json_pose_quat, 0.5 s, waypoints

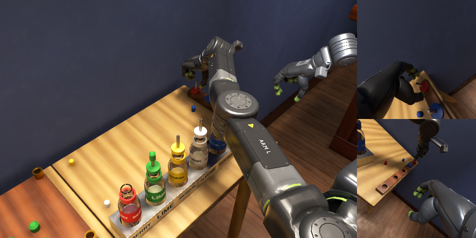R 439 -219 122, 0 0 -100, 95 31 0, 45, tips 15 17 124, 23 76 125, 6 77 126, -10 40 66, -21 39 59. L 712 -56 74, 6 0 -100, -100 -4 -6, 44, tips 15 -18 124, 23 -77 125, 6 -77 125, -10 -40 66, -22 -39 59. Base. Camera -27 530 775, 60 -41 -69, -56 -83 0
{"right": {"position": [0.439, -0.219, 0.122], "rotation": [0.001, -0.586, -0.810, 0.000], "gripper": 0.045, "thumb": [0.015, 0.017, 0.124], "index": [0.023, 0.076, 0.125], "middle": [0.006, 0.077, 0.126], "ring": [-0.010, 0.040, 0.066], "little": [-0.021, 0.039, 0.059]}, "left": {"position": [0.712, -0.056, 0.074], "rotation": [0.024, -0.722, 0.691, -0.022], "gripper": 0.044, "thumb": [0.015, -0.018, 0.124], "index": [0.023, -0.077, 0.125], "middle": [0.006, -0.077, 0.125], "ring": [-0.010, -0.040, 0.066], "little": [-0.022, -0.039, 0.059]}, "base": [0.000, 0.000, 0.000]}

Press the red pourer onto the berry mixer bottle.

{"right": {"thumb": [0.015, 0.016, 0.124], "middle": [0.006, 0.077, 0.125], "little": [-0.022, 0.039, 0.059]}, "left": {"position": [0.716, -0.056, 0.043], "rotation": [0.025, -0.722, 0.691, -0.024], "thumb": [0.015, -0.017, 0.124], "index": [0.024, -0.077, 0.125], "ring": [-0.010, -0.041, 0.066], "little": [-0.021, -0.039, 0.060]}}
